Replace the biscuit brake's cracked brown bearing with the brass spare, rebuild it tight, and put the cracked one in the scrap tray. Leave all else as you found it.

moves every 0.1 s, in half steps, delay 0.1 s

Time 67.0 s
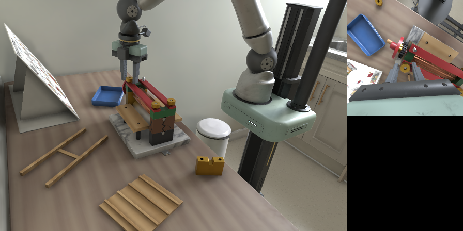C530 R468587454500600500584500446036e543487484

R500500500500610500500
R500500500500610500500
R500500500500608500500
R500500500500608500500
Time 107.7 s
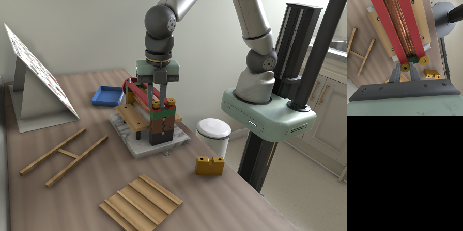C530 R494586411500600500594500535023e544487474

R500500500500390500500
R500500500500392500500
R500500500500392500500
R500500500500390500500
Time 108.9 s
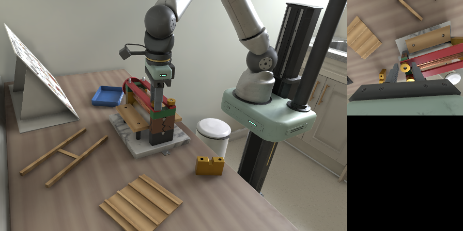C530 R494586411500600500470500595036e534492484

R500500500500582500500
R500500500500598500500
R500500500500600500500
R500500500500600500500
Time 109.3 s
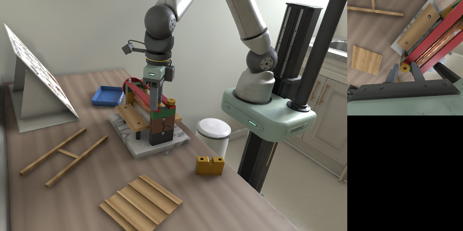C530 R493586411500600500530500595036e538490480

R500500500500600500500
R500500500500600500500e516492484
R500500500500600500500
R500500500500600500500
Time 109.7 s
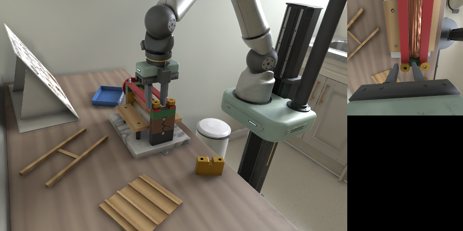C530 R494586411500600500588500548036e542488476

R500500500500600500500
R500500500500602500500
R500500500500602500500
R500500500500600500500
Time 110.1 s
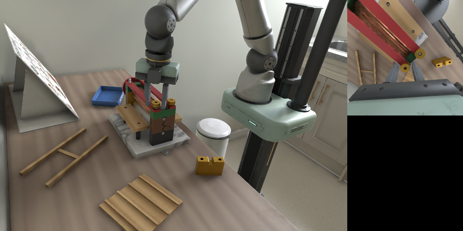C530 R494586411500600500596500472036e546486472

R500500500500600500500
R500500500500600500500
R500500500500600500500
R500500500500600500500
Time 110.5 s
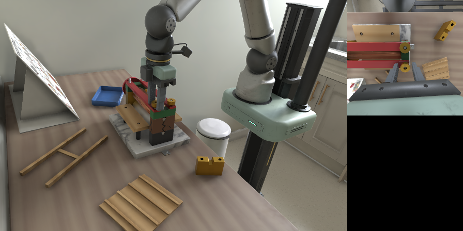C530 R494586411500600500550500413036e550485468

R500500500500600500500
R500500500500602500500
R500500500500596500500e507500493
R500500500500568500500
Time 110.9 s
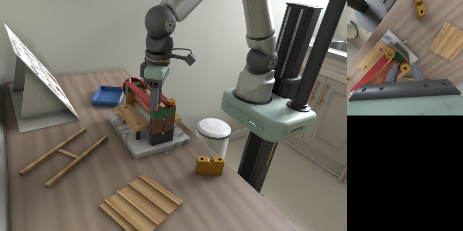C530 R494586411500600500476500403036e553485464

R500498500498536500500
R500498500498514500500
R500500500500504500500
hold
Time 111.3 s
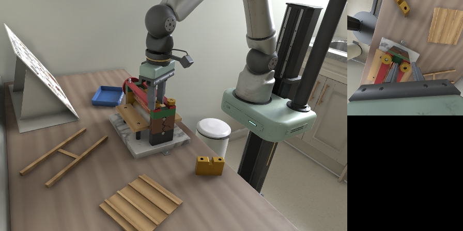C530 R494586411500600500452499412036e554485464

R500500500500500500464
hold
hold
hold
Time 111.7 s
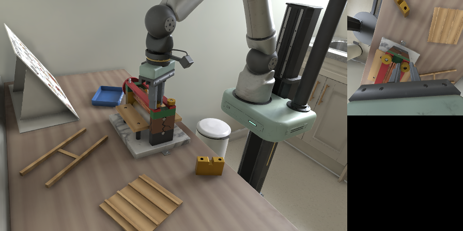C530 R494586411500600500452500412023e554485464

R500500500500492500500
R500500500500456500500
R500500500500420500500
R500500500500402500500
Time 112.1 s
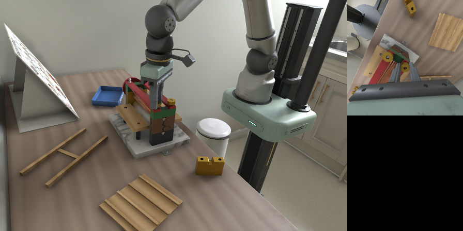C530 R494586411500600500473500404023e553485465

R500498500500398500500
R500498500500400500500
R500498500500400500500
R500498500500400500500
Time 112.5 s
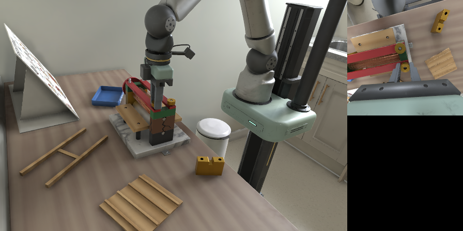C530 R494586411500600500547500412023e550485468

R500498500500398500500
R500496500500398502500
R500496500500400502500
R500496500500400500500
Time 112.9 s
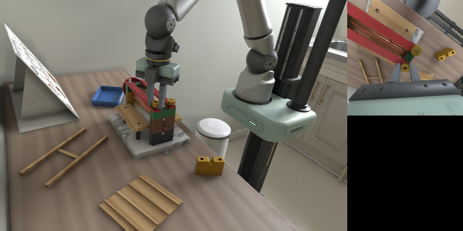C530 R494586411500600500595500470023e548486471

R500496500500398500500
R500496500500398500500e481506523
R500494500500400500500
R500494500500400500500
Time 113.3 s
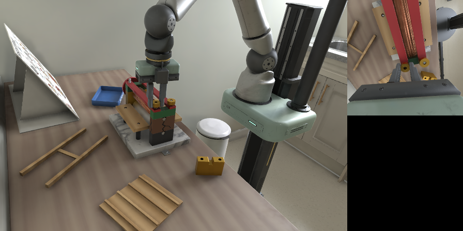C530 R494586411500600500589500545023e544487475

R500494500500400500500
R500494500500400500500
R500494500500406500500
R500500500500442500500
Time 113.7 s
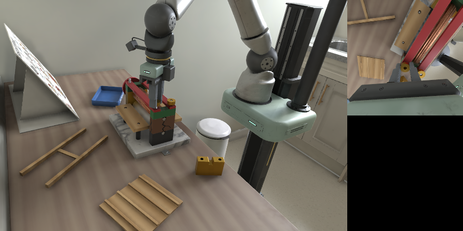C530 R494585411500600500533500594023e540489479

R500502500500480500500
hold
hold
R500486500
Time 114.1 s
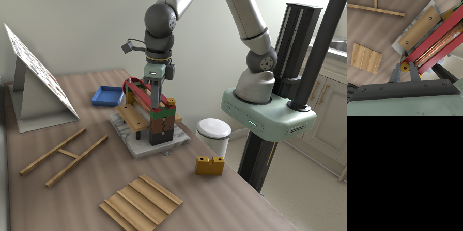C530 R493585411500600500517500599023e538490480

R502468500
R504446499500506500500
R510434501500516500500
R526452497500538500500
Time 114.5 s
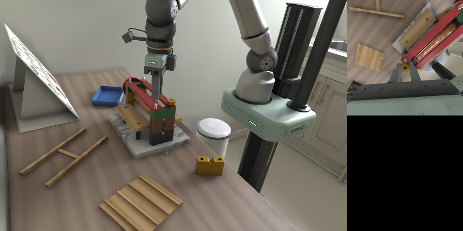C530 R494576410500600500520500598023e541488481

R540482495500560500500
R550514494500574500500
R556534493500582500500
R557550491500584500500
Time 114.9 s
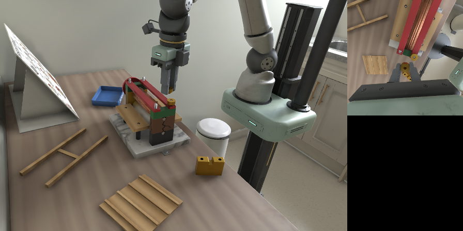C530 R503575409500600500563500578023e550483479

R555560491500584500500
R556566493500586498500
R556570493500586498500
R555576491500586500500e500506472
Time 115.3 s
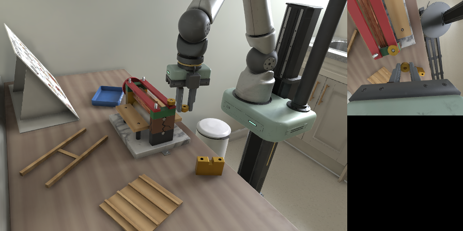C530 R516588408500600500597500523023e555482474

R555580491500586500500e496510466
R556584493500584500500
R554586493500580500500
R548584494500572500500
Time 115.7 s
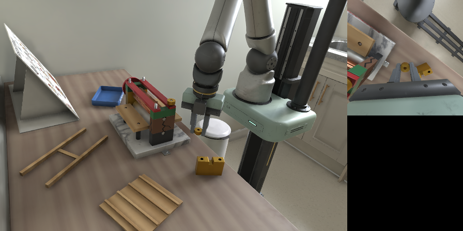C530 R528607406500600500592500460023e555484466

R540576495500562500500
R528560496500542500500
R514544498498524500500
R506528499
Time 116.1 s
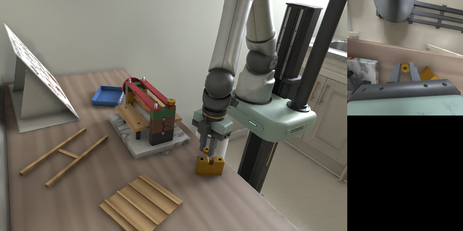C530 R536622405500600500570500428023e554489454

R502516500500502500500
hold
R500502500
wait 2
R500502500500500500515
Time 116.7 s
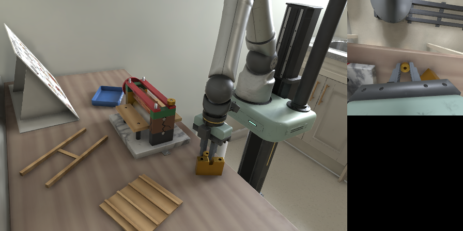C530 R536625405500600500567500426023e553491452

hold
hold
hold
R500492500
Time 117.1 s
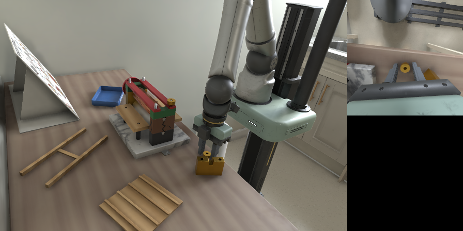C530 R536625405500600500567500426038e553491451

R500478500
R498462500500504500500
R494450501500512500500
R485438506500530500500
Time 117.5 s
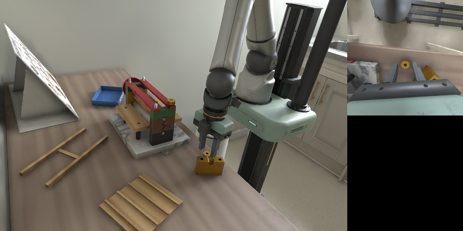C530 R536619405500600500566500425038e555488454

R473426512500554500500
R464420515500572500500
R458418516500582500500
R456418518500586500500
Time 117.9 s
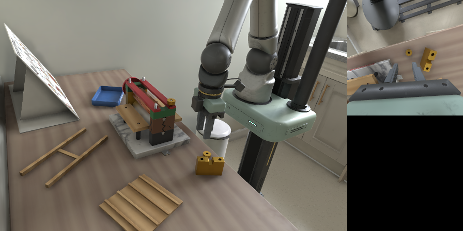C530 R529603407500600500527500404038e562482463

R456420518500586500500
R456426518500586500500
R456432518500588500500
R456438518500588500500
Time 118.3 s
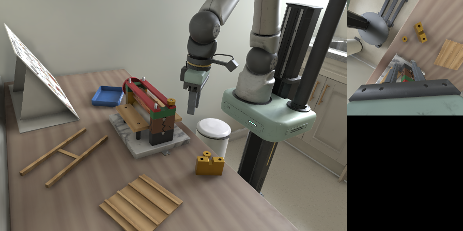C530 R520585411500600500461499408038e569478469

R456444518500586500500
R456456518500586500500
R458472518500586500500
R464500515500574498500
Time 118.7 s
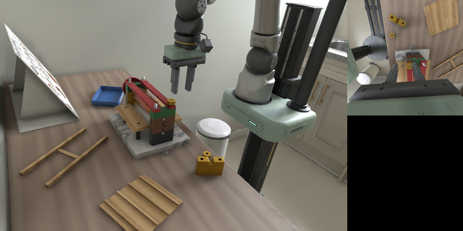C530 R510574415499600500412499452038e571477472

R471534510500554500500
R483554506502532500500
R494556503500512500500
R498542500
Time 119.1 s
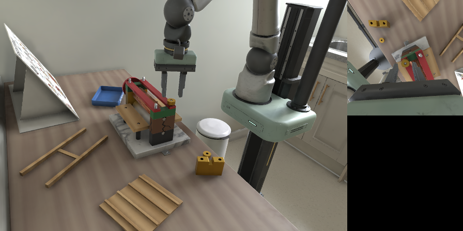C530 R505582417500600500401500485038e566479468

R500526500
R500514500
hold
R500500500500500500462
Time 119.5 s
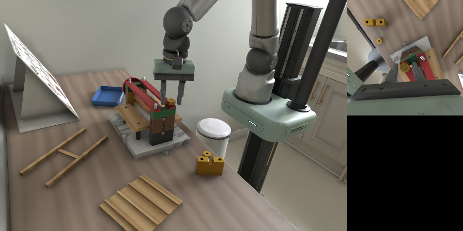C530 R505587417500600500401500485038e564480466

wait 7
R500500498
hold
hold
R500500498500456500500
